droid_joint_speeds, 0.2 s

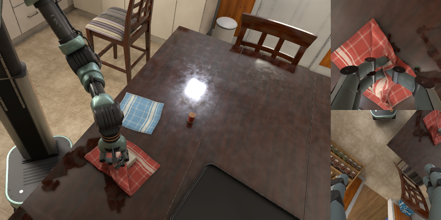R joints 109 -23 5 8 -112 -66, 624 10 1449, 0 0 -100, 0 100 0, 126, tips 0 -75 146, 12 74 147, -12 74 147. L joints 19 23 81 20 -95 77, 536 402 1002, 10 4 -99, -15 -99 -5, 0, tips 0 6 142, 12 -6 145, -12 -5 144. Torso joints 925. Camera 989 332 1812, -59 30 -75, 34 93 11

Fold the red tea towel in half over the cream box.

[0.01, 0.00, -0.01, 0.00, 0.01, 0.00, 0.00, 0.000, 0.000, 0.000, 0.000, 0.000, 0.000, 0.000, 0.000, 0.000, -0.10, 0.39, 0.12, 0.49, 0.24, 0.60, 1.00, 0.000, 0.000, 0.000, 0.000, 0.007, -0.004, 0.000, 0.006, 0.000, 0.000]
